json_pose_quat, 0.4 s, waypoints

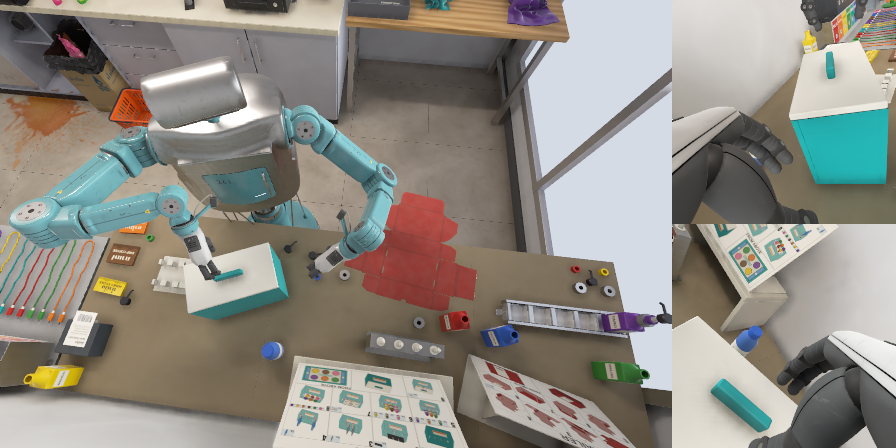R 390 -83 328, 1 0 -100, 99 13 1, 59, tips 15 10 124, 21 84 126, 4 84 126. L 421 221 263, -28 -25 -93, -61 79 -3, 50, tips 15 -14 124, 21 -79 125, 4 -80 125. Base. Camera 690 238 1205, -38 5 -93, 16 99 -1
{"right": {"position": [0.390, -0.083, 0.328], "rotation": [0.006, 0.660, 0.751, 0.004], "gripper": 0.059, "thumb": [0.015, 0.010, 0.124], "index": [0.021, 0.084, 0.126], "middle": [0.004, 0.084, 0.126]}, "left": {"position": [0.421, 0.221, 0.263], "rotation": [0.174, 0.312, -0.931, 0.076], "gripper": 0.050, "thumb": [0.015, -0.014, 0.124], "index": [0.021, -0.079, 0.125], "middle": [0.004, -0.080, 0.125]}, "base": [0.000, 0.000, 0.000]}

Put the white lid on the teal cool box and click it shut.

{"right": {"position": [0.372, -0.092, 0.347], "rotation": [0.003, 0.660, 0.751, 0.000], "gripper": 0.060, "middle": [0.004, 0.085, 0.126]}, "left": {"position": [0.421, 0.221, 0.262], "gripper": 0.051}}
